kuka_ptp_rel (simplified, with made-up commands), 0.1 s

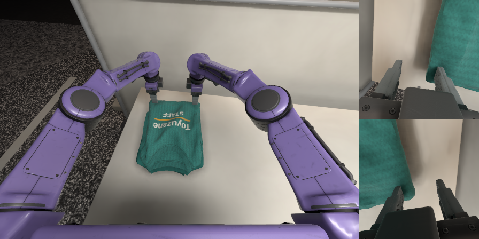R joints 94 -2 53 34 -37 -81 -33, 677 -78 861, 11 -1 -99, 99 -6 11, 60. L joints 93 2 53 33 -35 -80 -46, 689 122 860, 10 0 -99, -99 7 -10, 60. Torso joints 733. Base. Head 0 54. Camera 123 0 1439, 58 0 -81, 0 -100 0

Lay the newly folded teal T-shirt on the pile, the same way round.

R: PTP_REL {A1 -0.06, A2 -0.30, A3 0.19, A4 -0.58, A5 -0.15, A6 -0.39, A7 0.08}
L: PTP_REL {A1 0.18, A2 0.17, A3 0.50, A4 0.09, A5 -0.24, A6 -0.46, A7 0.19}
